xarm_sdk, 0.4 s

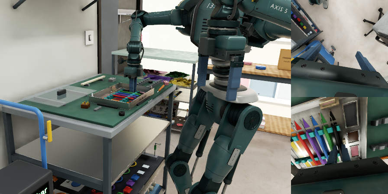R 332 -234 878, 0 0 -100, -69 -72 0, 14. L 360 478 1089, 0 0 -100, 0 100 0, 110. Base. Camera 725 993 1251, -34 -89 -30, -94 34 4
right.set_servo_cartesian([331.7, -234.3, 877.5, -180.0, -0.3, -43.8])
right.set_gripper_position(110)
left.set_servo_cartesian([359.9, 478.3, 1089.0, -180.0, 0.0, -180.0])
left.set_gripper_position(850)
base.move(0.0, 0.0, 0.0)

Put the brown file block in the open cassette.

right.set_servo_cartesian([331.7, -234.3, 890.0, -180.0, -0.3, -43.8])
right.set_gripper_position(182)
left.set_servo_cartesian([360.0, 478.4, 1089.0, -180.0, 0.0, -180.0])
base.move(-0.1, 0.0, 0.0)
